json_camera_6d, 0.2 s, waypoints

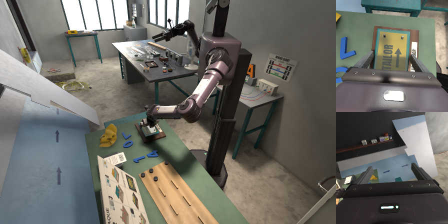R -101 -560 1320, -94 35 -2, -22 -54 81, 110. L -148 100 1285, -27 38 88, 90 -23 38, 105. Base. Camera 878, 2 -82 -57
{"right": {"position": [-0.101, -0.560, 1.320], "rotation": [-0.275, -0.766, -0.582, -0.217, -0.540, 0.813], "gripper": 0.110}, "left": {"position": [-0.148, 0.100, 1.285], "rotation": [-0.349, -0.894, 0.282, 0.897, -0.232, 0.375], "gripper": 0.105}, "base": [0.000, 0.000, 0.000]}

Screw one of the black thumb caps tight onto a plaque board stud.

{"right": {"position": [-0.101, -0.560, 1.320], "rotation": [-0.275, -0.765, -0.582, -0.217, -0.540, 0.813], "gripper": 0.110}, "left": {"position": [-0.148, 0.083, 1.270], "rotation": [-0.396, -0.875, 0.280, 0.870, -0.261, 0.417], "gripper": 0.065}, "base": [0.000, 0.000, 0.000]}
